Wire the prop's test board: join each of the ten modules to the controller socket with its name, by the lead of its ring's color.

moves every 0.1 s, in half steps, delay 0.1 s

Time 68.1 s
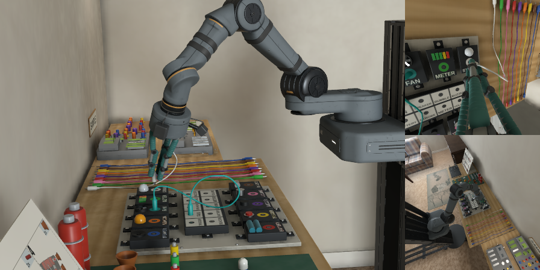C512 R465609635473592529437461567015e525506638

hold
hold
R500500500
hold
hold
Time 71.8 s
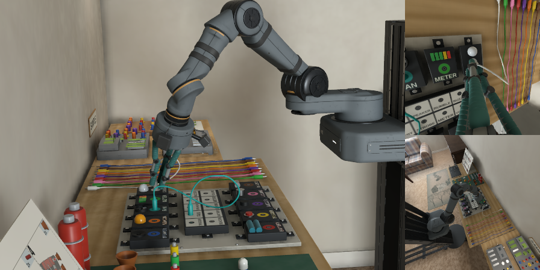C512 R465615634470591530438458566015e523509635

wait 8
R501508502
R501500502
R501498502
hold
hold
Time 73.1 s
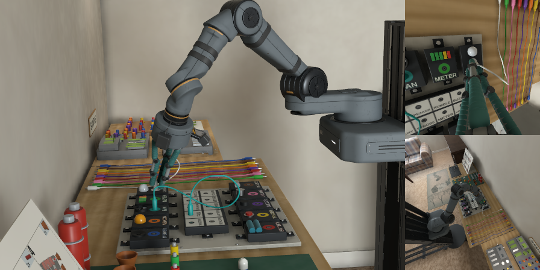C512 R465615634472591529437459567015e524508636

hold
hold
hold
R501498502502502499510
R501498502502502499508
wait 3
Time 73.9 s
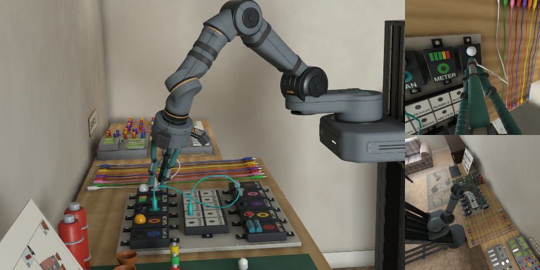C512 R465615635472591530438459567023e523508636

hold
hold
R507476492
R516448483
R522424477497502499500
R520412483496506497500
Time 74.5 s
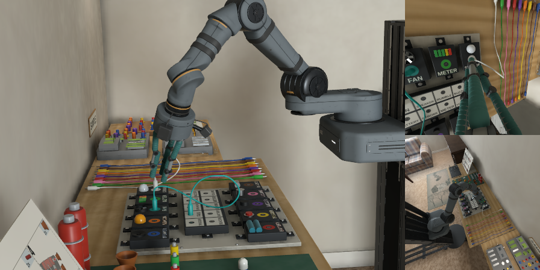C512 R468605631472592529438460568023e529503636

R508420503491516491500
R493438522484524486500
R481466539478526484500
R474488547477528485500
R470498551477528485500
